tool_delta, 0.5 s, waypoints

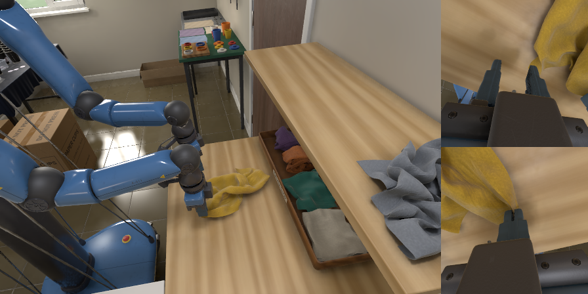R -103 621 434, 7 100 1, 0 1 -100, 2. L -130 587 605, 11 99 5, 42 0 -91, 38. Base. Camera 668, -5 65 76, 100 8 0

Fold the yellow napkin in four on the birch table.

R501543495499500500502 L485543510501495491500 B500500500
